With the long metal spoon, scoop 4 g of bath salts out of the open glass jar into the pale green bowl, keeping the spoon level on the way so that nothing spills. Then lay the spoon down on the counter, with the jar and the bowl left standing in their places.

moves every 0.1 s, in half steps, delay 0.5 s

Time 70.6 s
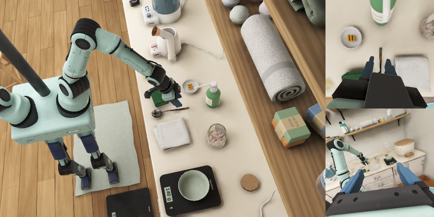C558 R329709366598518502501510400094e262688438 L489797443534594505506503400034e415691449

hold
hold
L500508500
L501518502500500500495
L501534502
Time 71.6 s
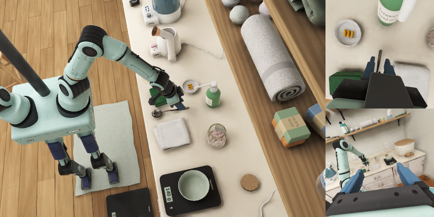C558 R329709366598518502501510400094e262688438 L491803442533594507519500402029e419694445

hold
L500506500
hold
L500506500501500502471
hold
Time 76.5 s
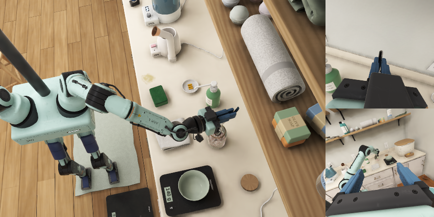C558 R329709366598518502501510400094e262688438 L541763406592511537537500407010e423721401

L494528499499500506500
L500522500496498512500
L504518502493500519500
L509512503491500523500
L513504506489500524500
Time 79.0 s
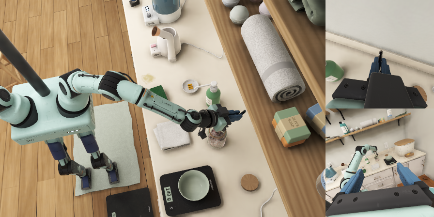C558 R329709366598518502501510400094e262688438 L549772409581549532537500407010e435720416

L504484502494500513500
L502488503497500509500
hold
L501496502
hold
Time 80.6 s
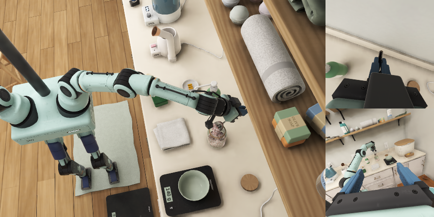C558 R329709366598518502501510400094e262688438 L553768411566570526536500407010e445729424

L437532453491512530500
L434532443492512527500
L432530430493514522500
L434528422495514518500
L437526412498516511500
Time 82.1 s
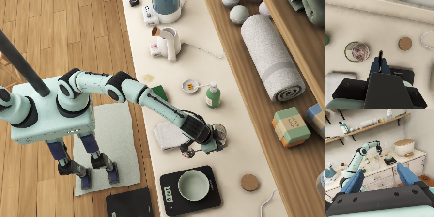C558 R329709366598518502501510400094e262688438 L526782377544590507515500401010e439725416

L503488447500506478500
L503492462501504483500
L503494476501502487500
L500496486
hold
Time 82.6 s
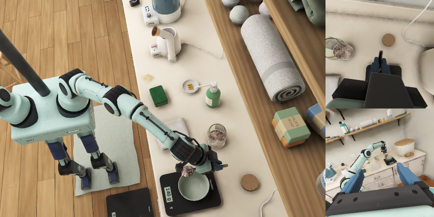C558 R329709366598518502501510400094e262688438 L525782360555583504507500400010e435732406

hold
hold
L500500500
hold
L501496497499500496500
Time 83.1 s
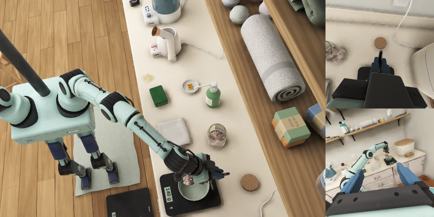C558 R329709366598518502501510400094e262688438 L525780351566575503504500400010e433734402

L499492496499500488500
L499484491502500477500
L499476488502500467500
L496470486501500458500e458458487
L491466487501500454500
L485466488502502453500
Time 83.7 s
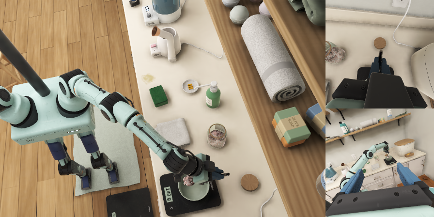C558 R329709366598518502501510400094e262688438 L525780351566575503504500400010e433733401

L480466492502502453500
L477468494501502454500
L473468496500500457500
L473470499501500458500
L473472499501500461500
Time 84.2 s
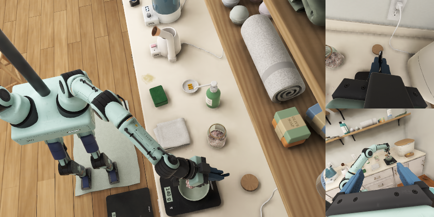C558 R329709366598518502501510400094e262688438 L525777349579562503504501400010e426727399

L471474500501500461500
L468476499501500461500
L466476499501500461500
L463478498502500463500
L460478498502500463500
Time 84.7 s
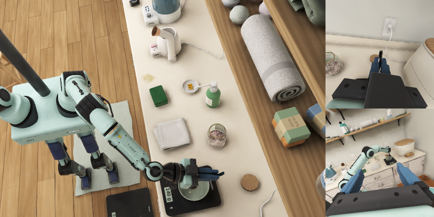C558 R329709366598518502501510400094e262688438 L521770348594535503503500400010e415722393

L460478498501500461500
L459478496501500461500
L457478497501500461500
L457480497501500461500
L456482498501500461500
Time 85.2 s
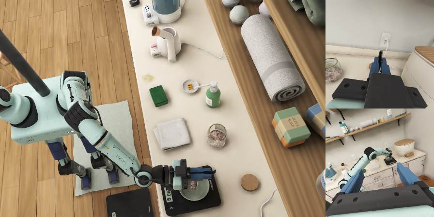C558 R329709366598518502501510400094e262688438 L515765348600507503503500400010e405725387

L455482497501502461500
L456484498502500463500
L460486498501500466500
L466488499502500470500
L476492499
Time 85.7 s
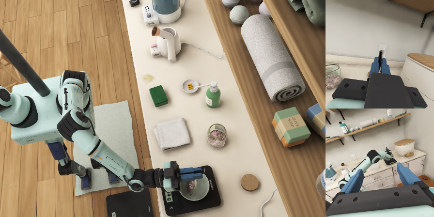C558 R329709366598518502501510400094e262688438 L507761347598482503503500400010e399730382

L486494500501500487500
hold
hold
hold
hold
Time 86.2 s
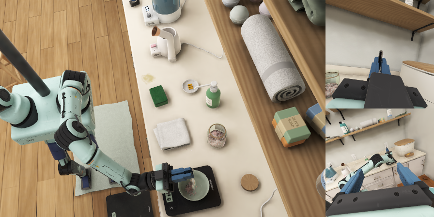C558 R329709366598518502501510400094e262688438 L499758347591459503503500400010e394738377

hold
hold
L502496503499500506500
L504488507499498510500
L509476513498498518500
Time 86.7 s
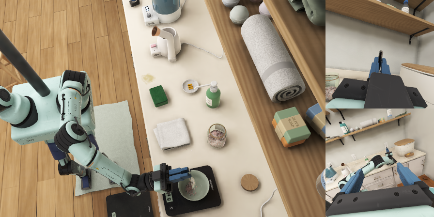C558 R329709366598518502501510400094e262688438 L497757347589454502503500400010e393740376

L513466523499496527500
L514460536497494535500
L512462547497494543500
L507472560498494547500
L502484571496494548500
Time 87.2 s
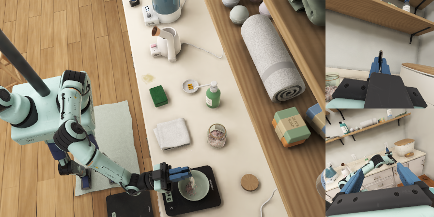C558 R329709366598518502501510400094e262688438 L497756347590456503503500400010e393738377

L495496580497494550500
L494506585495494551500
L493516591495494551500
L492526597494494549500
L491536599493494550500
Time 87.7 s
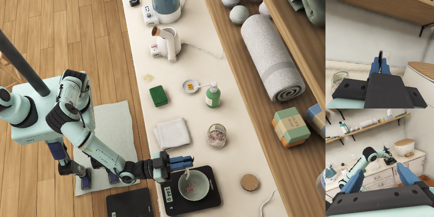C558 R329709366598518502501510400094e262688438 L500750354597477506506500400010e392720385

L491544602493494550500
L491550602493494550500
L490554605493494550500
L488558604493494550500
L486562605493494550500
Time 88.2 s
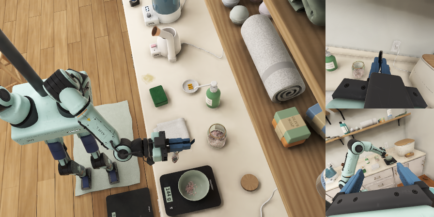C558 R329709366598518502501510400094e262688438 L499751371599510510510500401010e395700404

L486568610493494550500
L489576610493496550500
L490584612493496550500
L491590614492498549500e537514600
L491592616492498549500e533516589
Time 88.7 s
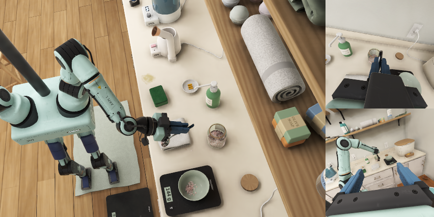C558 R329709366598518502501510400094e262688438 L497761393588546513515500401010e404691428

L490594615492498549500e532522584
L487594614490498547500e537532588
L486596610490498547500e545544600
L484596599490498543500e550554601
L486596584493498536500e551560588
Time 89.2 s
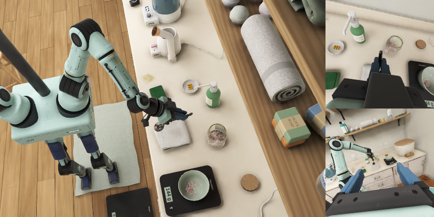C558 R329709366598518502501510400094e262688438 L495777414568573513517501402010e413690450

L487592559496498527500
L489582538498498518500
L492566520
L497548509
L498532501
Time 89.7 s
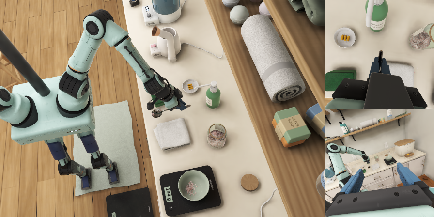C558 R329709366598518502501509400094e262688438 L493795436542590508519500402010e421697468

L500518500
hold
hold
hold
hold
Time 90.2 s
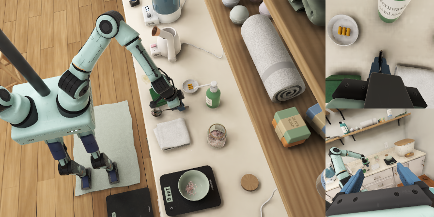C558 R329709366598518502501509400094e262688438 L491808442533594507520501402010e429706477

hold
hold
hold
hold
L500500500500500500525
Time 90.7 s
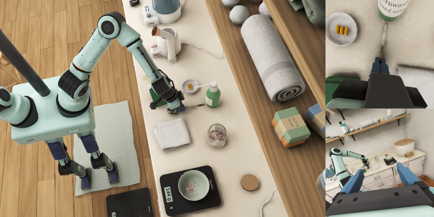C558 R329709366598518502501510400094e262688438 L491810442533594507520501402005e430707477

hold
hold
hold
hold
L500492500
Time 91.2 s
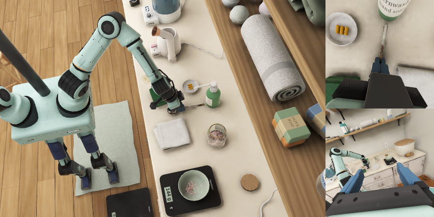C558 R329709366598518502501510400094e262688438 L491810442533594507520501402005e430707477

L498482501500500500504
L496464501
L488446501500500500510
L475428502
L462416504500500500511e430450503
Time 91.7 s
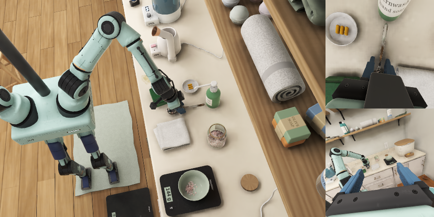C558 R329709366598518502501510400094e262688438 L491810442533594507520501402030e430707477

L452416503e428458519
L450424504500502500505
L456442503
L468458502
L479476502
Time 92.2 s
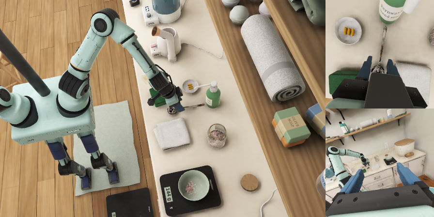C558 R329709366598518502501510400094e262688438 L489801442533594507520501402055e425702476

hold
hold
hold
hold
hold
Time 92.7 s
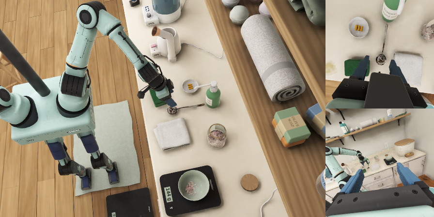C558 R329709366598518502501510400094e262688438 L481789443533594507519500402061e413696482

hold
hold
hold
hold
hold
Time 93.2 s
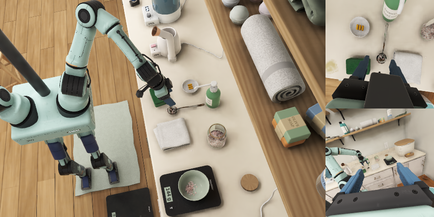C558 R329709366598518502501510400094e262688438 L480788443533594507519501402061e412696483

hold
hold
hold
hold
hold
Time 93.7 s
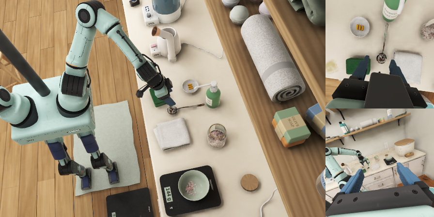C558 R329709366598518502501510400094e262688438 L480788443533594507519500402061e412696483

done
